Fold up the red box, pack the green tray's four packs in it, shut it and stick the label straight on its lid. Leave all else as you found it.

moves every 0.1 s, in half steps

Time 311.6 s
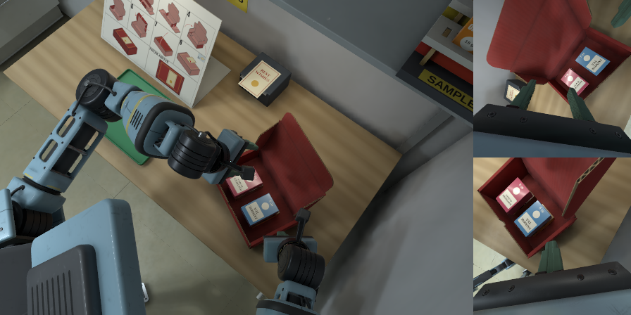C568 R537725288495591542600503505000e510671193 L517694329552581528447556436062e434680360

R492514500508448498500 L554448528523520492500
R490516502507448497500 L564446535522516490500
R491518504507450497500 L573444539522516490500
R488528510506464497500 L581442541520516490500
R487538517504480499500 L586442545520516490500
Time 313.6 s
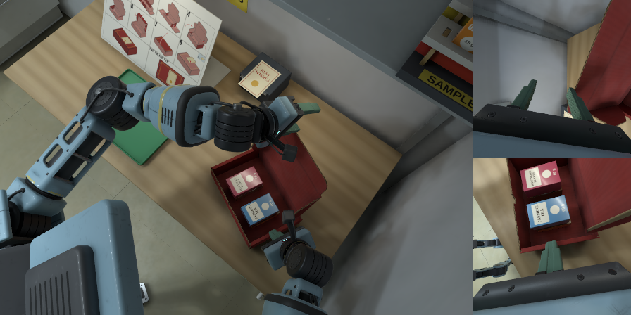C568 R533734291478588543588499547000e512684197 L547674344576551540454586476060e443675352

L450518475511500482500
L455534476508502486500e460522534
L464550482503502493500e468522526
L477566488499500504500e485522515
L489578496494498513500e494522509
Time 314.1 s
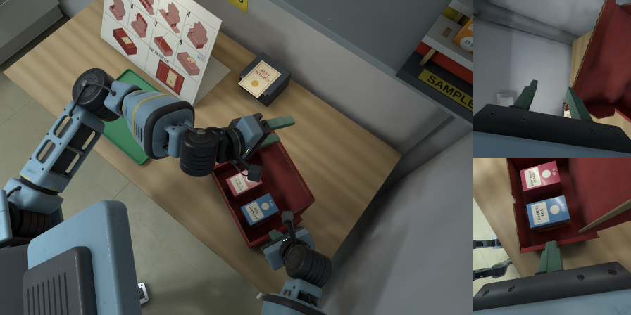C568 R533734291479588543589499546000e512684197 L536675339582539542466592482057e434679360

L502570502e499516504
R500520500
hold
hold
L502506502
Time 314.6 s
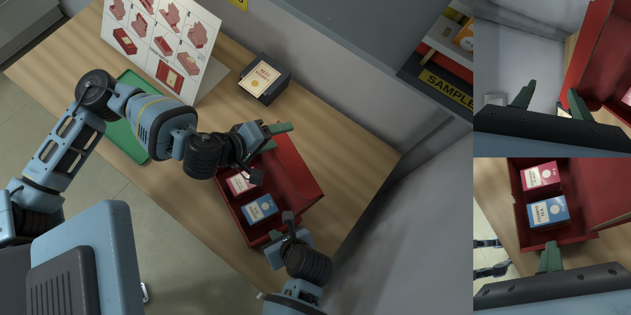C568 R533734291478588543589499546000e513684197 L536683339580544542461590480062e434681360

L505512503492500514500
L507524505482500534500
L509530504474500548500
L507532505474500554500
L507534505472500554500
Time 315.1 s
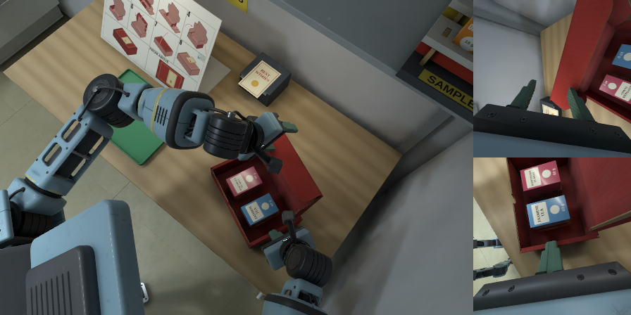C568 R533734291478588543589499546000e513684197 L537688339558575530433566466062e440677355

L505534505472500554500
L498536502472500554496
L489538496474500554500
L487534494477500549487
L487526496481500538500
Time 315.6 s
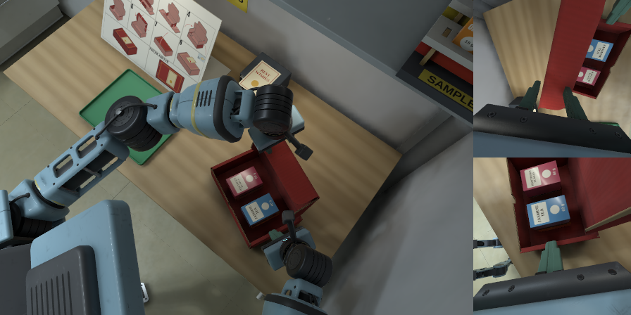C568 R533734291478588543589499546000e513684197 L535696338516598508412518455045e455674339

L489520498486500531500
L491520498487498529492
L484520493490498520500
L473520487495500507500e480510543
L466524484e461514573
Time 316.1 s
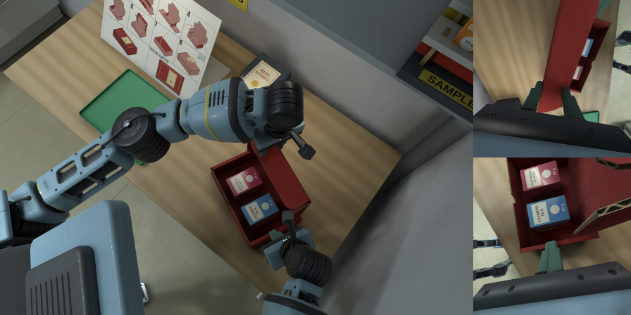C568 R533734291478588543589499546000e513684197 L530699335500600500411500454038e460673332

Re498500502 L464528482500500500503e459512565
L460534481e456506559
L455542478500500500504e452504558
L455552480e457512551
L462554483502500500500
